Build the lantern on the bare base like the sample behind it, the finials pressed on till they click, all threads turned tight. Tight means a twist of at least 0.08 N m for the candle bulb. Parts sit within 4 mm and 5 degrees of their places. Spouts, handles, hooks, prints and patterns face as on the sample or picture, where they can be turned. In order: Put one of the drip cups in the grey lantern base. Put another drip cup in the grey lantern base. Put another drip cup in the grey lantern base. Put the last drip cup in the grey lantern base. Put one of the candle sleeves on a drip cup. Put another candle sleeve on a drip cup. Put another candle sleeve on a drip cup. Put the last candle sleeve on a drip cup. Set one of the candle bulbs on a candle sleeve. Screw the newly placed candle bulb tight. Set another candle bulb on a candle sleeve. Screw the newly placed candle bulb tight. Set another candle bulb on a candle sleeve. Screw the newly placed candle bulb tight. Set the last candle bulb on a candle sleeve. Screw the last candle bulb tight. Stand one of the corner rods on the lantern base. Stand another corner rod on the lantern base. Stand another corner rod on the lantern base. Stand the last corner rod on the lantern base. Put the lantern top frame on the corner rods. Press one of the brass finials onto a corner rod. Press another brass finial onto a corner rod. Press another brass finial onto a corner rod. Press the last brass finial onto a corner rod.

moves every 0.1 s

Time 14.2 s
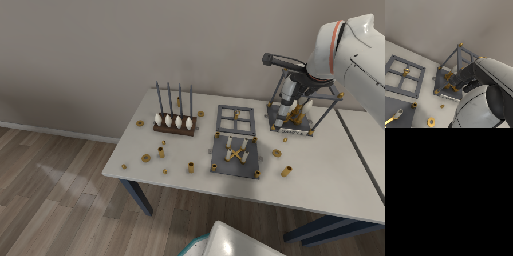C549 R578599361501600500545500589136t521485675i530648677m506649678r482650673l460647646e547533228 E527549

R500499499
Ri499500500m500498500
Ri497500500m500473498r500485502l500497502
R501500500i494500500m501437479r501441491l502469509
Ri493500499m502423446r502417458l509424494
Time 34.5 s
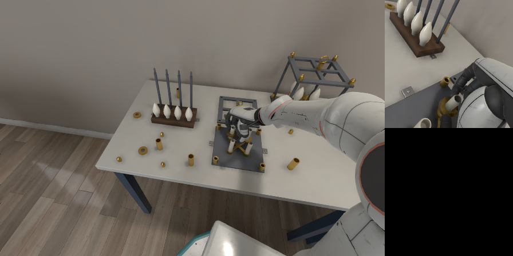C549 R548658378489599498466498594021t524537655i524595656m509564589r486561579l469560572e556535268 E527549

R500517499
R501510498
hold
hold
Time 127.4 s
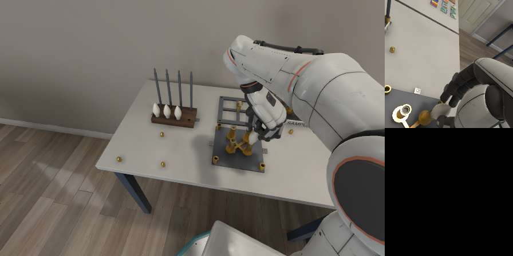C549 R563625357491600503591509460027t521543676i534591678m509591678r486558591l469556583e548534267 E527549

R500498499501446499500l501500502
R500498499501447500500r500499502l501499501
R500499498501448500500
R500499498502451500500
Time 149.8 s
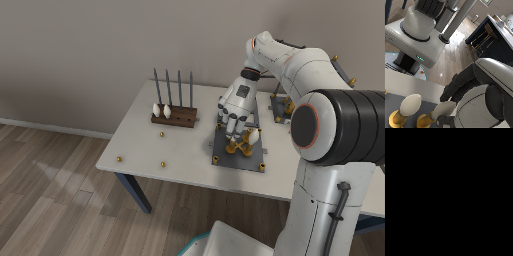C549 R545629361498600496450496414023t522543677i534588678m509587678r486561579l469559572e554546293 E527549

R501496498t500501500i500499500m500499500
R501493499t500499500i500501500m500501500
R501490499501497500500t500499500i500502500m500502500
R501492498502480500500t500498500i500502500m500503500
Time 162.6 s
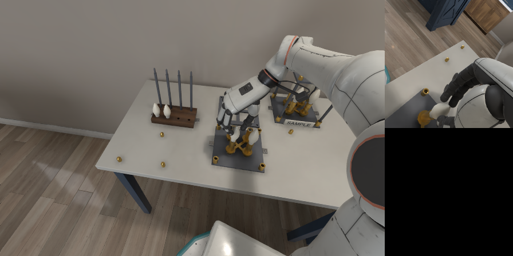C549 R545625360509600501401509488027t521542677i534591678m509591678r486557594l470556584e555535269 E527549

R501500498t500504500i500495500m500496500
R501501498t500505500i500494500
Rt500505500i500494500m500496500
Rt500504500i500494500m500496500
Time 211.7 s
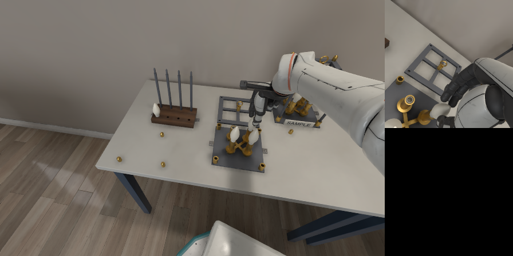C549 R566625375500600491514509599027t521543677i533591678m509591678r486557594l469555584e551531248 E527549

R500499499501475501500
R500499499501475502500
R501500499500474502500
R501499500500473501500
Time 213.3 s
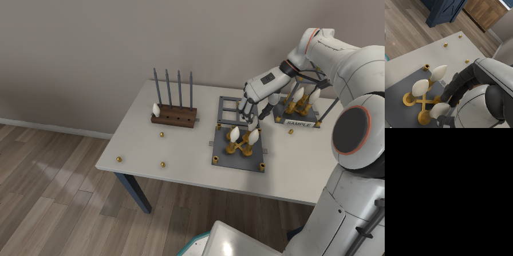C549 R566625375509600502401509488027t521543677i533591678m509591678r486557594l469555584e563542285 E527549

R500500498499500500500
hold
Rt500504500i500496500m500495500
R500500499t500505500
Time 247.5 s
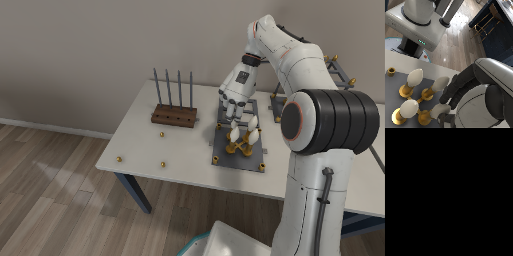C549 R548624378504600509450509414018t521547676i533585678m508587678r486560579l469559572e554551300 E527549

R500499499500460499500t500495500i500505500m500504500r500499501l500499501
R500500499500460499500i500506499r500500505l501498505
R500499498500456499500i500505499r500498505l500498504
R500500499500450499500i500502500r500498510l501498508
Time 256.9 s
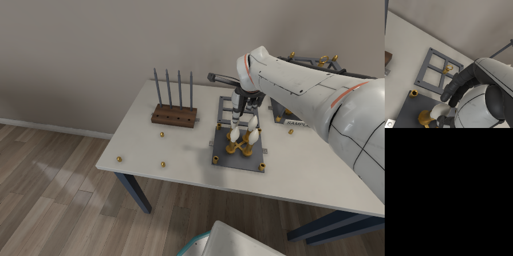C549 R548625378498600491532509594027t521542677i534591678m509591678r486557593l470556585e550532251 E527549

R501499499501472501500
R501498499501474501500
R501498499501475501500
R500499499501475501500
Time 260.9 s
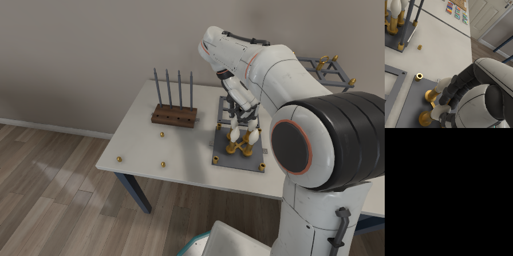C549 R548625378494600505590508457013t518550676i534581677m509586679r486560580l469559572e542542285 E527549

R500500500500554502500t507522493i498492497m499486494r499501499
R500501500500556502500
R499501500500556502500
R500501500500555503500t511520493m499486493
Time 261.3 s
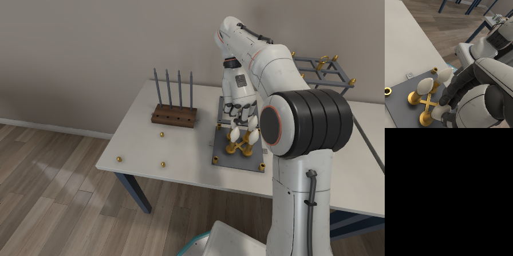C549 R549625378501600509519509402010t514552675i534579677m509587679r485561579l469559572e545551300 E527549

R499501500500551503500
R499501500501546503500t516519494m499483492
R498502500501544503500
R498502500501542503500t519518495m499481492
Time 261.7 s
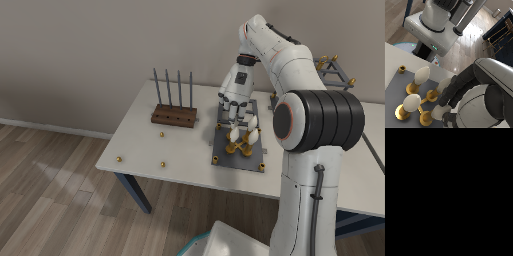C549 R548625378506600507453509412009t514553675i534578676m509588679r485561579l469559572e552553303 E527549

R498502500501531502500
R500502500502515502500
Rt514519494i497493498m499488495
hold
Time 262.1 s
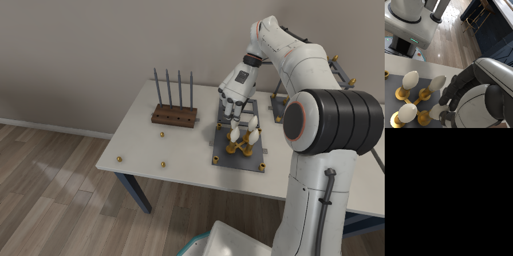C549 R548625378506600507436509424007t520552676i534580677m508581677r485561579l469559572e555551300 E527549

Rm500491496
Rt504509498i499496499m500496498
Rt499500500i501500500m501500500
R501502500t499499500i501501500m500501500
Rt499498500i500502500m500502500
R501502499500490500500t500497500i500502500m500502500
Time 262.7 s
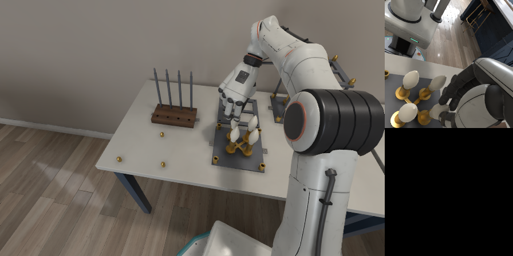C549 R548625378506600507436509424010t520551676i535581677m508583677r485561579l469559572e555551300 E527549

R501501499500476500500t500496500i500503500m500503500
R501500499500467500500t501493500i500508500m501507500r500499502l500500503
R501500499500463499500i499509500m501509500r500497509l501497507
R500500499500460499500m501508501r500498507l501498505
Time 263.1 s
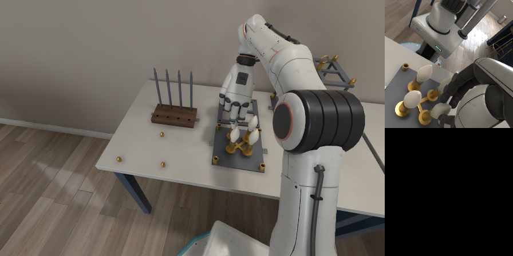C549 R549625378502600510474510404024t520544676i534589677m508590677r486559583l469558575e551553302 E527549

R499499499500457499500i500502501m501501501l501498507
R500499499500456499500t501499501i500499501m500498501r500498505l501499506
R500499498500455499500l501498504
R500499498499467499500r500498504l501500502
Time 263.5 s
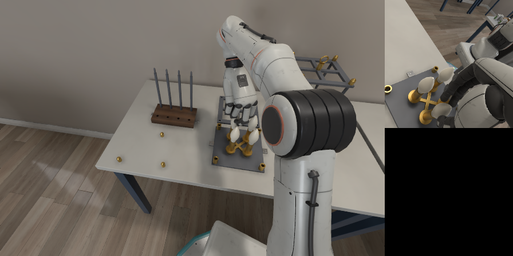C549 R548625378496599509538510408028t521542677i534591678m509591678r486556590l469556583e545550298 E527549

R499499499499485499500r500500503l501500501
hold
R500499499r500501502
Rt500502500i500499500m500499500
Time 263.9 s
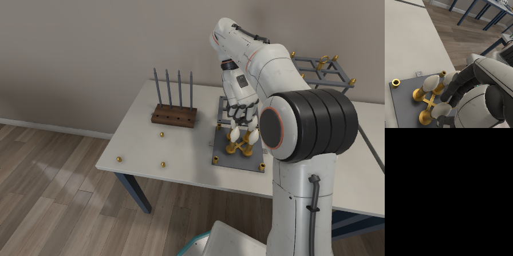C549 R548625379496600508550509414027t521542677i534591678m509591678r486557593l470556584e544549297 E527549

Rt500506500i500494500m500495500
R501501498t500506500m500495500
Rt500506500i500494500m500495500
Rt500506500m500499500
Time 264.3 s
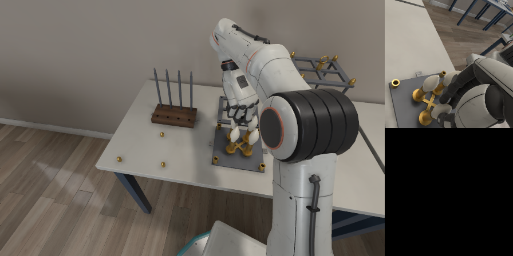C549 R548626378496600508550509414016t521549677i534585679m509587679r486557594l470556584e544549297 E527549

Rt500502499m500499499
Rt501510497i499495498m500495498r500501498l500500498
R500500499500512500500t502517494i498491497m500490496r500500496l500500496
R500500499500530500500t502522492i498489496m500488495r500500496l501500496
R500500499500541501500r500500496l501501496
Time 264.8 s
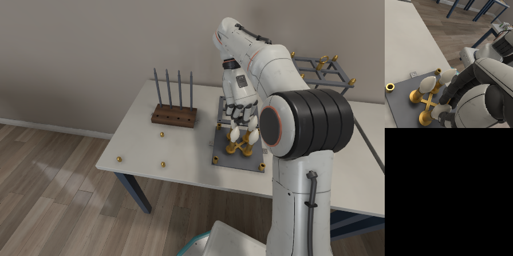C549 R548626378498600508531509405013t519551676i534582678m509587678r486557590l470556581e545552300 E527549

R499500499501544501500t505521493r500500496l501501496
R499499499501542501500t508521493i498493497m498486494r500501496
R498499499501540502500t511520493m498484494r500501496l500501497
R498499499501539502500t514520493i498495498r500501496l500501497
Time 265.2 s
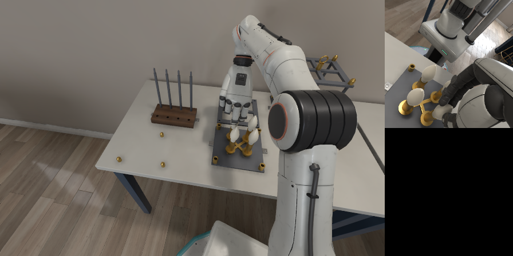C549 R549626378504600508470509405011t513552675i534579677m509590679r486558585l470557577e551554303 E527549

R497499499501537502500
R497501500501527502500t511519494m499483493r500501496l500501497
R498501500502513502500
hold
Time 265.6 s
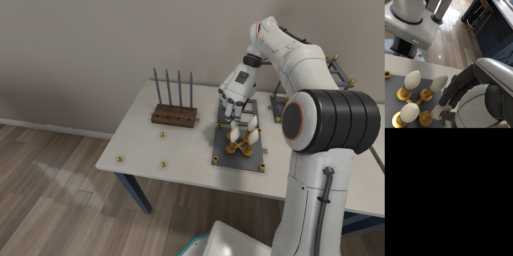C549 R549625378506600506436509424010t520553675i534579676m509588679r486558581l469559573e555551300 E527549

Rr499502499l500501499
Rt508518494m499485493
R499501500t503509497i499498499m500494497r500501500
Rt499500500i500499500m500501500r501499500l500499501
R499500500t499499500i500501500m500502501
Rt500498500i500501500m500503501r500499500
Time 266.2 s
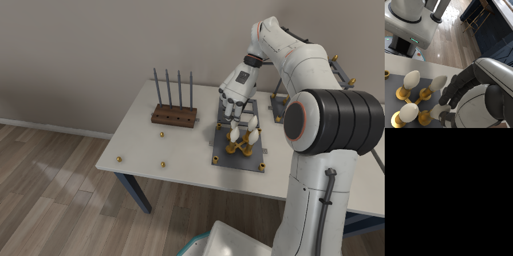C549 R548625378505600507436509424011t520552676i534580677m509587678r487559580l469559573e555551300 E527549

R499500499501490500500t500498500i499502500m500504501
R500500499501476500500t500497500i499503500m500504500l501500500
R500500499500467499500t500493500i500507500m500503499r500499503l501498503
R500500499500463499500t501494501i500509501m500500499r500499509l502497505
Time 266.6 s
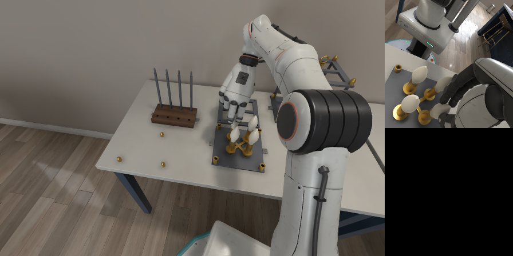C549 R548625378503600509461509408020t520547676i534585677m509592679r487558581l469558574e553553302 E527549

R500500499500460499500i500508501l501498508
R501499499500458499500t501498501i500503501r499499504
R500499499500456498500t501499500i500499500r499500503l501499504
R500499498500455498500r500500503l500500503
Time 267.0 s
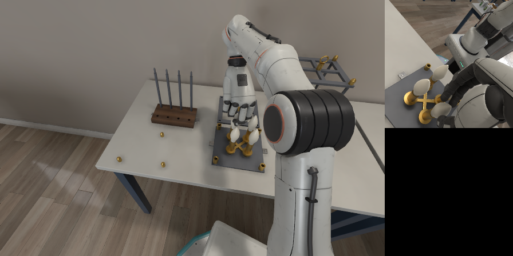C549 R548625379497599510522510403027t521543677i534591678m509591678r486557589l470555582e547552300 E527549

R500499498499466499500i500499500r500500503
R501499499499485499500r500500503l500500502
hold
hold
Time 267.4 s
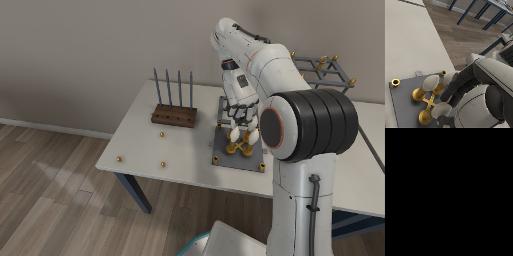C549 R548625379495600508550509414027t521543677i534591678m509591678r486557593l470555584e544550298 E527549

Rr500500501
hold
hold
R500499498
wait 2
R501499498m500499500
R501500498t500505500i500496500m500495500
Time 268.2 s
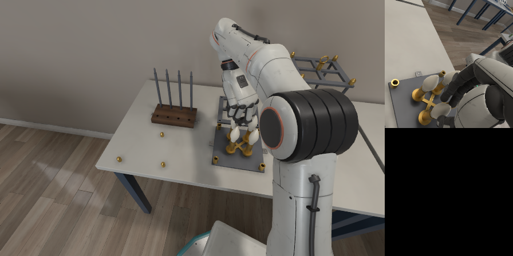C549 R548625378496600508550509414027t521543677i534591678m509591678r486557594l470555585e544549297 E527549

Rm500495500
R500500499i500495500m500494500
Rt500504500i500495500m500494500
Rt500504500i500495500m500499499
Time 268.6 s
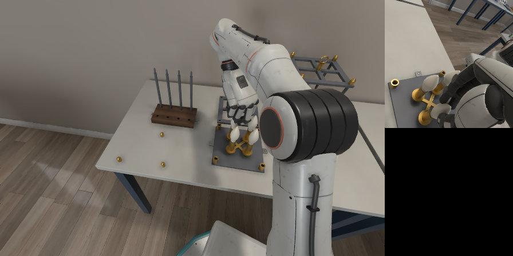C549 R548626378496600508550509414016t521548677i534585678m509586679r486557594l470555585e544549298 E527549

R500499499501503500500t500504500i500501500m500500499
R500500499501518500500t500504499i499498499m500495498r500500499
R500500499500535500500t501511496i498493497m500491497r500501496l501501497
R501500499500543501500t502515494i498490497m500489496r500500496l501501496
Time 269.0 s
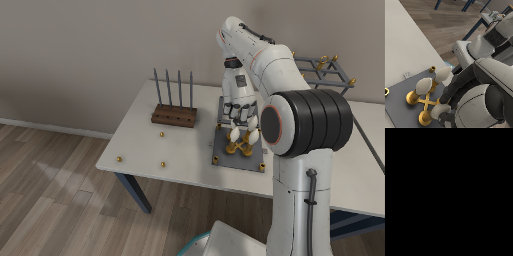C549 R548625378500600509517509402014t519550676i534584677m509587679r486557591l470556583e546552301 E527549

R500500500500544501500t504518494m499487495r500500496
R500500499500541501500t506519493i498492497m499486494r500500496l501501496
R499500499501540502500t509520494m499484494r500500496
R499500500501538502500t512520494i498493498r500501496l501501497
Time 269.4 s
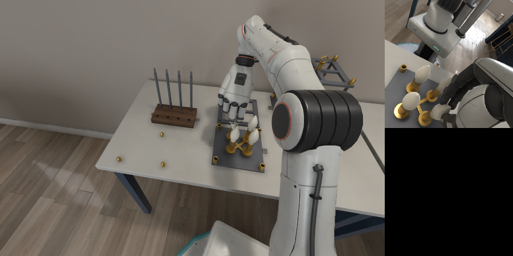C549 R548626378504600508457509410011t515551675i533582677m509585678r486557586l470557578e552553303 E527549

R501500500501534501500i498492498m499486494r500501496l500501497
R502500499502521501500
R503500498502508501500t513519494i498491497m500491496r499501496l500501497
hold
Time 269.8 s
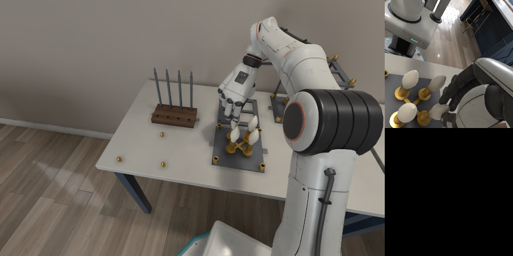C549 R548625378505600507436509424008t515552675i534582677m509581677r486558582l470558574e555551300 E527549

Rt514519494r499501497l500501497
Rt510515495i498493497m500494497r500501499l500501499
R502500498t503505499i499498499m500498499r500500501l500500501
R502498498t500499500i500501500m500501500
R502491498t500498500i500501500m500501500
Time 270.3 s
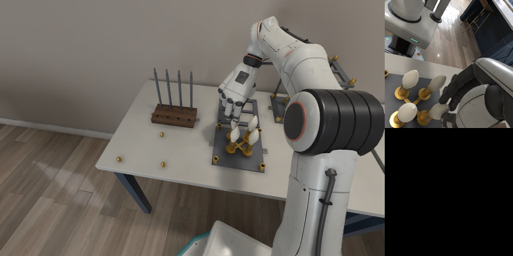C549 R548625378505600507436509424011t515551675i535583677m509583677r486558582l469559574e555551299 E527549

R502483498t500498500i500502500m500502500
R501477498t501496500i500503500m500504500r500500501l501499501
R500477499t503490501i500509501m500510501r500499506l501497504
R500486499t504487501i499512500m500513500l500499503
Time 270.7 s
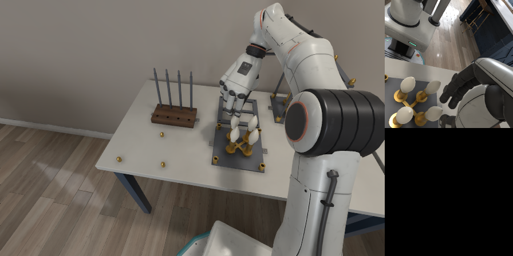C549 R548616378505600508436509424025t517544676i534589678m509590678r486557586l469557577e555550299 E527549

Rt504490501i499510500m500510500l500499502
Rr500500503l500500502
Rt502498500r500500503
Rr500500503l501500502
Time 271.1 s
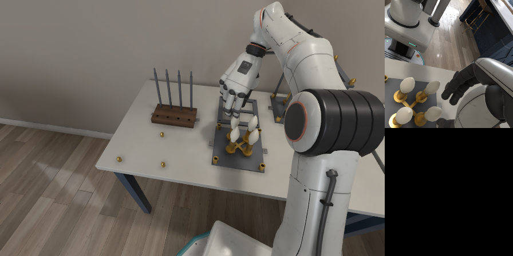C549 R548616378505600507436509424039t521537676i534597678m509597678r486557590l469556580e555551299 E527549

Rt500494501i499508502m500495497r500500503l501500502
Rt500479503i497525504m498477481r500500503l501500502
Rt501465502i494535502m499467456l500500502
Rt501462499i490539497m500472444r500500502l500500502
